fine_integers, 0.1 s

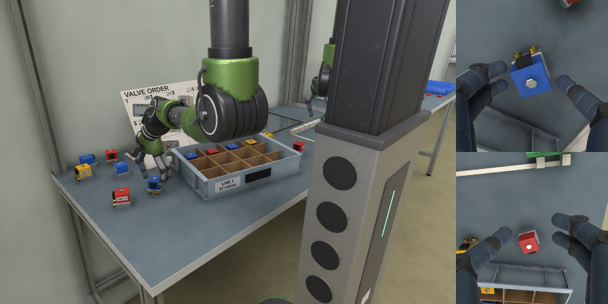R 288 -510 151, 0 0 -100, -100 0 0, 44, tips 0 -31 146, 12 30 147, -12 30 147. L 440 180 53, 0 0 -100, 96 27 0, 54, tips 0 36 146, 12 -35 146, -12 -34 147. Base. Camera -319 583 512, 66 -63 -41, -69 -73 1
28814,-50987,15111,22193,-22203,-27,4351,0,-3075,14566,1151,2964,14678,-1152,3009,14691,44040,17964,5350,-18997,-25016,77,5396,0,3624,14581,1151,-3518,14646,-1152,-3446,14674,0,0,0

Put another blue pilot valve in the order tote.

28802,-50978,15122,22197,-22207,-18,4321,0,-3015,14570,1151,2984,14678,-1152,2938,14721,43997,17917,4996,-18996,-25034,74,5397,0,3652,14584,1152,-3480,14723,-1152,-3483,14679,7,0,1
